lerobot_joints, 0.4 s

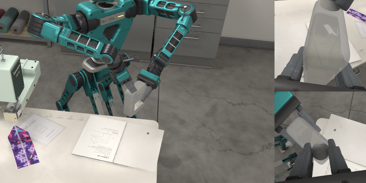R joints -45 130 43 102 -47 51 -37, 487 -193 243, 20 46 -87, 92 -40 0, 31. L joints 102 14 -121 95 -46 2 -35, 473 -139 158, 20 -84 -50, -97 -23 0, 53. Torso joints 142. Camera 1360 -998 1155, -57 54 -62, 65 76 7
{"right_j1.pos": -45.0, "right_j2.pos": 129.9, "right_j3.pos": 43.3, "right_j4.pos": 102.2, "right_j5.pos": -46.8, "right_j6.pos": 50.8, "right_j7.pos": -37.1, "right_grip.pos": 33, "left_j1.pos": 101.8, "left_j2.pos": 13.8, "left_j3.pos": -121.2, "left_j4.pos": 94.9, "left_j5.pos": -45.5, "left_j6.pos": 1.8, "left_j7.pos": -34.9, "left_grip.pos": 57, "t1.pos": 141.6}

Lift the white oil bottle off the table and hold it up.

{"right_j1.pos": -45.0, "right_j2.pos": 129.9, "right_j3.pos": 43.3, "right_j4.pos": 102.2, "right_j5.pos": -46.8, "right_j6.pos": 50.8, "right_j7.pos": -37.1, "right_grip.pos": 49, "left_j1.pos": 101.9, "left_j2.pos": 13.8, "left_j3.pos": -121.3, "left_j4.pos": 95.0, "left_j5.pos": -45.5, "left_j6.pos": 1.7, "left_j7.pos": -34.8, "left_grip.pos": 49, "t1.pos": 141.7}
